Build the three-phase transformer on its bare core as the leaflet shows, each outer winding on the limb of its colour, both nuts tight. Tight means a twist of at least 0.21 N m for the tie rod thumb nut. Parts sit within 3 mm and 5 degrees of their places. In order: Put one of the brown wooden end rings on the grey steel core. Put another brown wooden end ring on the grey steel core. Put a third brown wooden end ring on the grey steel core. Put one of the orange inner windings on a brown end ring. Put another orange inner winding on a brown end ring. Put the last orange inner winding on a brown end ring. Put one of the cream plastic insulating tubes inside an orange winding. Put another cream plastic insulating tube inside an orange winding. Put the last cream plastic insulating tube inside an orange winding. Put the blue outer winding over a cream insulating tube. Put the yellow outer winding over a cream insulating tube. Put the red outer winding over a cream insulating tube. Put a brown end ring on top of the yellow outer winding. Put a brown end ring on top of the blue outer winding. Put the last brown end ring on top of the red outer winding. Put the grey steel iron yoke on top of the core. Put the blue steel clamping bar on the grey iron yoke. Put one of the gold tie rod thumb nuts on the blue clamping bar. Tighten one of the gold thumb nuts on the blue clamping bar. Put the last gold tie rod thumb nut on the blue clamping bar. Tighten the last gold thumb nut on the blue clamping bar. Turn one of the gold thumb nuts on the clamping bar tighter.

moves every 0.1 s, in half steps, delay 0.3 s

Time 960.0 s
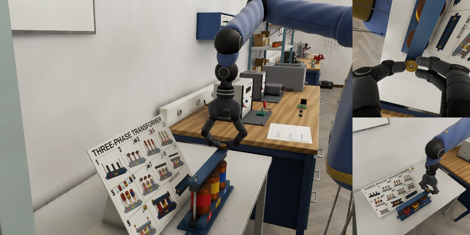C515 R545592515500600500401500513019t500477658i515518659m485520660e592468604

R500496497500406500500i500503500e504490501
R500498497500402500500
R500498497500400500500t500500501i500502501e503488500
R500498500500400500500
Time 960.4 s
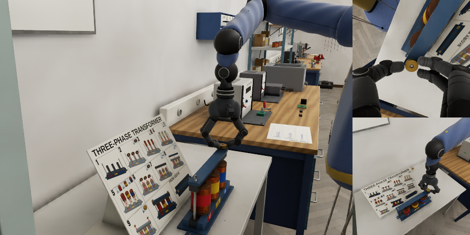C515 R545592516500600500401500487028t500473658i515523659m485525660e592467604

R500496500501400501500
R500498497499400501500e506492500
R498498496500400500500
R497498497500400500500
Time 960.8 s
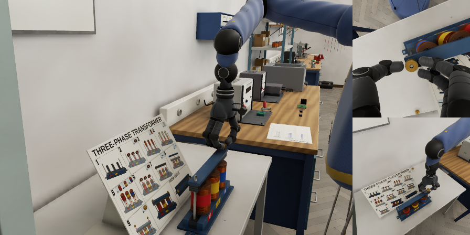C515 R545592516500600500434500425030t500473659i515525660m485525660e592465603

R499498499500402500500e503492500
R500498497500402500500
R500496497500400500500e504488501
R498496496499402501500
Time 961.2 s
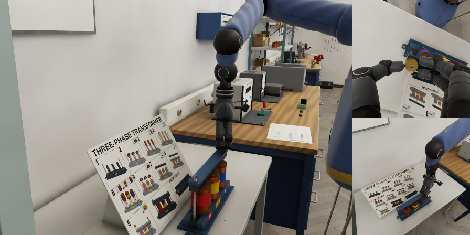C515 R544592516500600500501500400030t500473659i515525660m485525660e591463602

R498498496499402501500e504488498
R501500496500402500500
R500498497501400501500
R498496496500400500500e501492499
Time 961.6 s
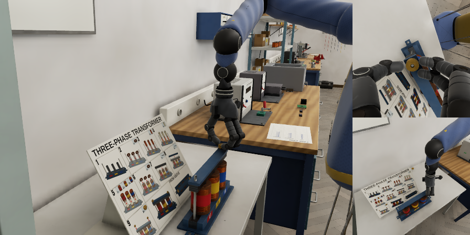C515 R544592516500600500566500425030t500473659i515525660m485525660e591460601

R500496494500402500500
R500498494500400500500e501488499
R501498496499400501500
R501498496499402501500e504488498
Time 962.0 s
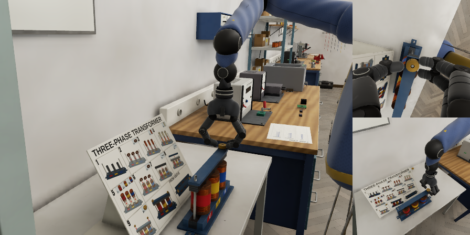C515 R544592516500600500599500487030t500473659i515525660m485525660e590457599

R501498496500402500500
R501498496500402500500
R501498496500400500500e504492501
R503496497499400501500
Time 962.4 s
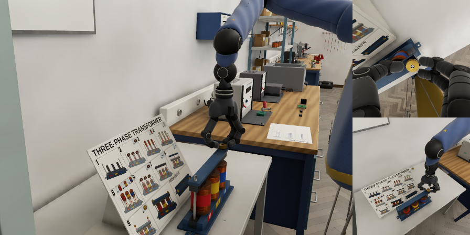C515 R544592516500600500583500556030t500473659i515525660m485525660e590455598

R503496497499402501500e505486497
R503498497500402500500
R501498496501400501500
R501498496500400500500e503492500
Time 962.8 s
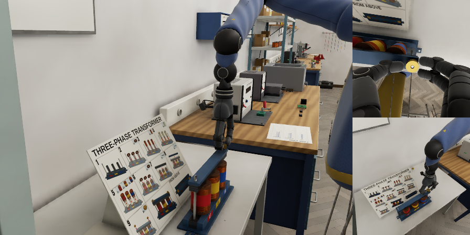C515 R544592515500600500525500597030t500473659i515525660m485525660e589452597

R503498497500400500500
R501498499500400500500e504488498
R501498499500426500500
R501496499500464500500
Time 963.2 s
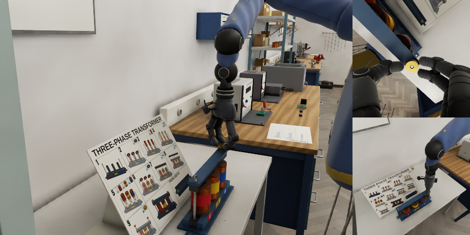C515 R544592515500600500464500593030t500473659i515525660m485525660e588449595

hold
hold
Rt500501500i500499500m500499500
R501498496500502500500t500506500i500495500m500495500
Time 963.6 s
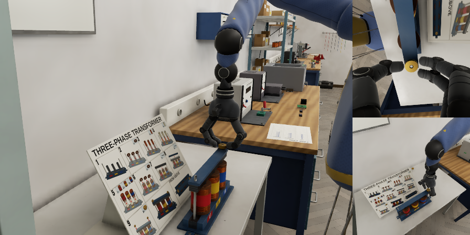C515 R545592515500600500418500557030t500473659i515525660m485525660e588447594

R501498496500504500500
Ri500495500m500495500
R500498497500510500500t500499499i500499500m500499500
R498498496500542500500t500504497i500496498m500496498
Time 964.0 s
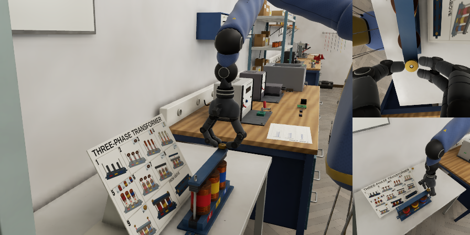C515 R545592515500600500417500556024t500476659i515523660m485523660e589447594

R498498496500576500500t500510494i500492496m500492496e503514508
R498500496500596500500t500512494i500491495m500490495
R498500496501598499500t500512495i500490496m500488495e500512506
R498498496501600499500i500491496m500489495
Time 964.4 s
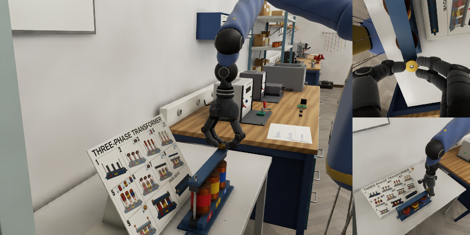C515 R545592515500600500425500566020t500477658i515520660m485521660e589448595

R498500496500600500500t500511495
R500500497501600501500t500509496i500491496m500490495e506518514
R500500497500600500500t500508496i500492496
R498500496501600499500t500507497i500493497m500491496e503516511
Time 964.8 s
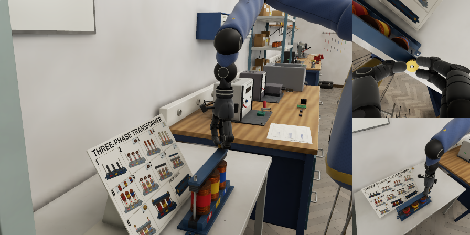C515 R544592515500600500495500600018t500479658i515519660m485521660e589450596

R498500496500600500500
R498500496500598500500t500506497m500492496e505514507
R500500497500600500500i500493497
R498500496501600499500
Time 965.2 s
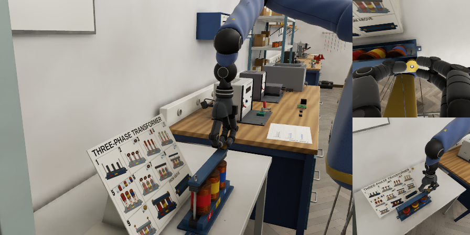C515 R544592516500600500562500578019t500479658i515519660m485521660e590453598

R498500496501600499500t500506498i500494497e505518512
R498500496500598500500
R498500496500598500500e508514509
R500500494500600500500
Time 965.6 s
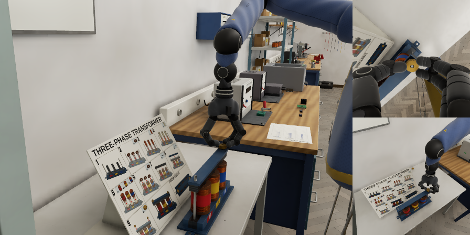C515 R544592516500600500598500518019t500479658i515520660m485521660e590456599

R500500494500600500500
R498500496500600500500e505518507
R498500496501600499500
R500500494501600499500e502512504
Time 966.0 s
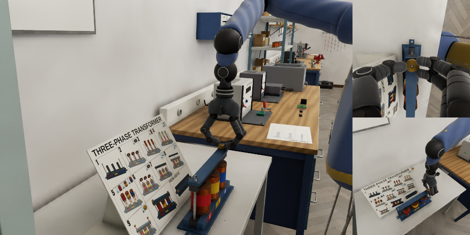C515 R544592516500600500586500449019t500479658i515519660m485521660e591458600

R497500495500600500500
R497500495500600500500
R497500495500600500500e503514505
R497500495500600500500i500493497m500491496
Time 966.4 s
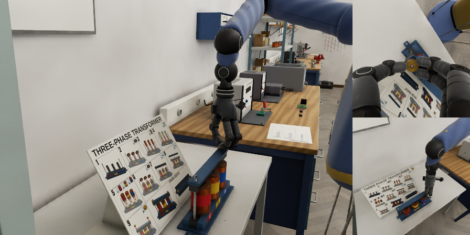C515 R545592516500600500539500408019t500479658i515519660m485521660e591461601

R497500495500600500500
R498500496500600500500e508518509
R498500496501600499500
R498500496501600499500e502510504
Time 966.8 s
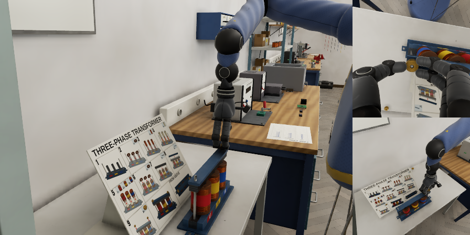C515 R545592516500600500460500408019t500479658i515519660m485521660e592463602

R498500496500600500500
R498500496500598500500
R498500496500596500500e506516508
R500500497500568500500
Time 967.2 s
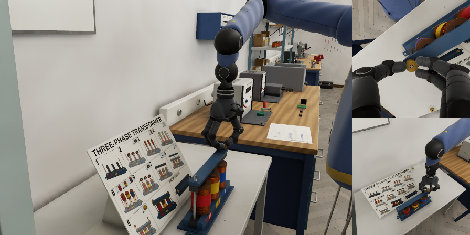C515 R545592516500600500409501458019t500478658i515519660m485520660e591466603

hold
hold
hold
Rt500503499i500497498m500496498
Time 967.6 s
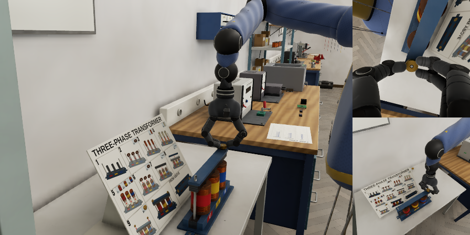C515 R545592515500600500401500513019t500478658i515519660m485520660e591468603

Rt500501500i500499500m500499500
R500500497500496500500t500499500i500501500m500501500
R500500497500490500500t500497500i500503500m500503500
R500500500501458501500t500496500i500504500m500504500
R500500500501422501500t500496500i500505500m500505500e503492500
R501498499500402500500t500497500i500503500m500503500
R500498497500400500500t500499500i500503500e506488503
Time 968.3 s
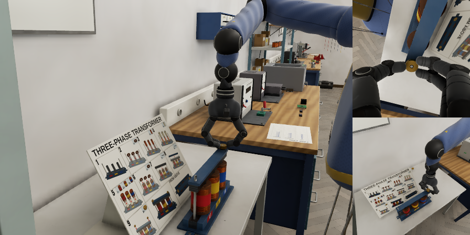C515 R545592515500600500401500511021t500477658i515520660m485521660e592468604

R500498497500400500500
R499496499500402500500
R499496499500400500500e506492503
R499498499500402500500
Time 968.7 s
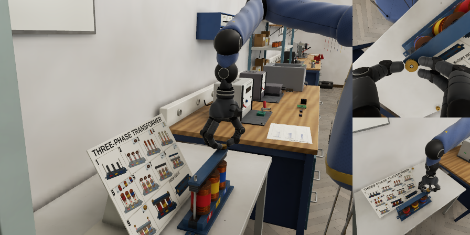C515 R545593516500600500413500450029t500473658i515524660m485526660e591466603

R500498497500400500500e504490501
R500498497500400500500
R500498497500402500500e504488501
R500498497500402500500
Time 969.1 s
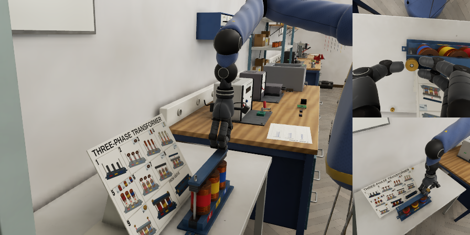C515 R545592516500600500468500405030t500473658i515525660m485526660e591464602

R498498496500400500500e501490499
R498498496499400501500
R498498496499402501500e504490498
R500498497500402500500
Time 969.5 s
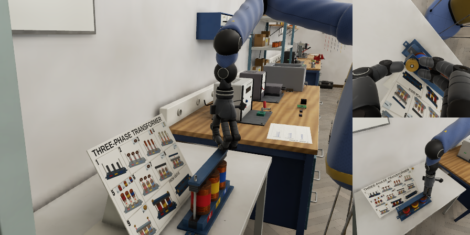C515 R544592516500600500538500408030t500473658i515525660m485526660e591461601

R500496497500402500500
R498496496500400500500e501490499
R500498494500400500500
R500498494500402500500e500490497
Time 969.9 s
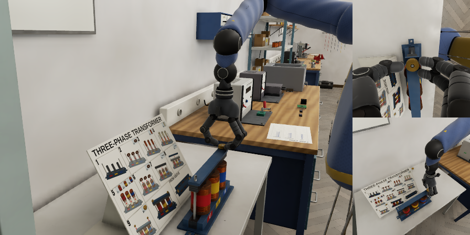C515 R544593516500600500590500456030t500473658i515525660m485526660e590459600

R501498496499402501500
R501498496499402501500e504488498
R503498497500400500500
R501496496501400501500
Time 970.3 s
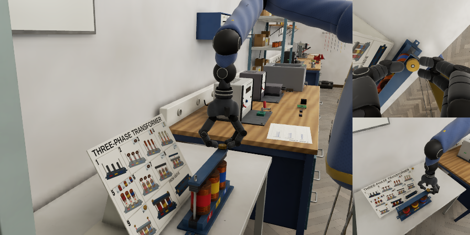C515 R544593515501600500596499526030t500473658i515525660m485526660e589456599

R501498496500400500500e504490501
R501498496500400500500
R503498497500400500500e504488498
R503496497499402501500
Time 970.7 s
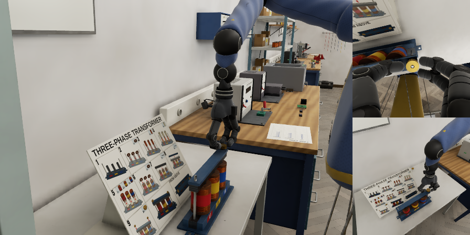C515 R544592515500600500555500583030t500473658i515525660m485526660e589454597

R503498497499402501500e504488496
R503498497500400500500
R501498496500400500500
R501498496500404500500
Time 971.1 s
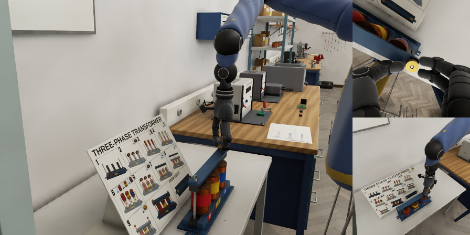C515 R544592515500600500487500599030t500473658i515525660m485526660e589451596

R501498499500432500500e504492501
hold
hold
hold
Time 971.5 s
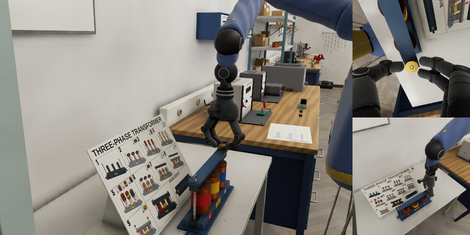C515 R545593515500600500425500566030t500473658i515525660m485526660e588448594

Rt500503501i500498500m500497500
R501498496500502500500t500506501i500495500m500494500
Rt500505500
R500496497500510500500t500501500i500495500m500495500
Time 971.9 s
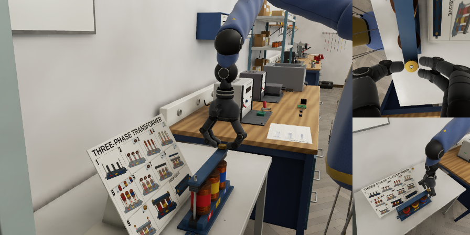C515 R545593515500600500417500556029t500473658i515525660m485526660e588447594

R500496497500544500500t500501498i500499499m500498498
R498498496500578500500t500507495i500495497m500494496e505516510
R498500496501598499500t500513493i500491495m500489494
R498500496501600499500e500514506
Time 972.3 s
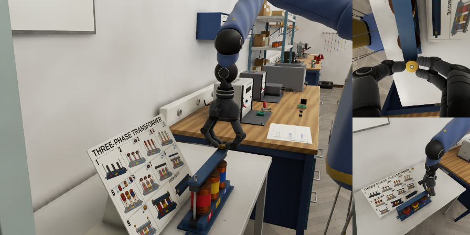C515 R545592515500600500421500561021t500477659i515520660m485520661e588447594

R498498496500602500500i500491496m500487494
R498500496501602501500t500511495m500488495
R500500497501600501500i500492497e505518510
R498500496501600499500t500509496m500489495
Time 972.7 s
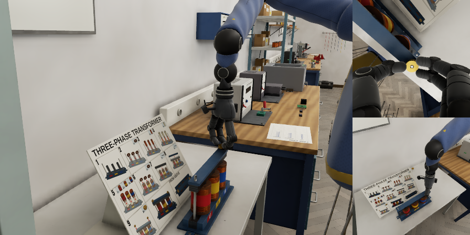C515 R544592515500600500478500598019t500479657i515519659m485521660e588450595

R498500496500602500500e505516510
R500500497500602500500t500508497i500493497
R500500497500600500500t500507497m500490495
R500500497500602500500e506518511
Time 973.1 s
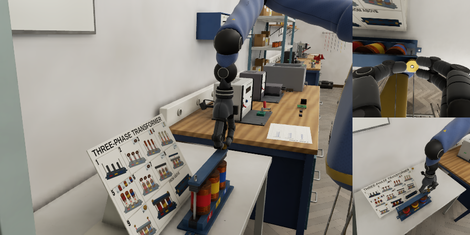C515 R544592515500600500549500587019t500479658i515519659m485522661e589453597

R498500496500602500500i500494497m500490496
R500500494500602500500t500506498e505518510
R500500494500600500500
R500500494501602499500e503516508
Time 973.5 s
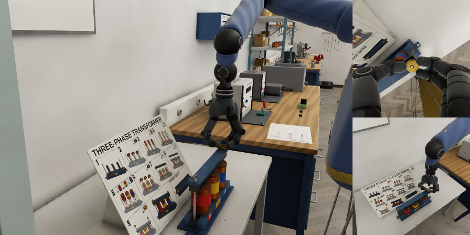C515 R544592516500600500595500531019t500479658i515519659m485522661e590456599

R500500494501602499500
R500500494500600500500e506514508
R500500494500602500500
R500500494500602500500
